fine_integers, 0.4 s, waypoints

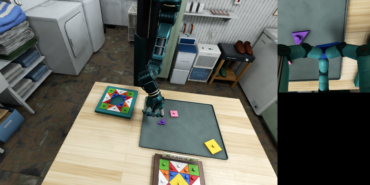R 492 -351 76, 0 0 -100, -95 -33 0, 8, tips 0 -12 136, 11 6 136, -12 7 136. Base. Camera 835 -667 732, -58 36 -73, 50 87 4
49244,-35054,7567,25572,-18227,-3,838,0,-1162,13589,1081,624,13597,-1158,669,13588,0,0,0

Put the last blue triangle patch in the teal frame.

47311,-34045,7607,28075,-14007,174,0,0,63,12571,-593,-361,12067,560,-313,12058,-20,0,-3
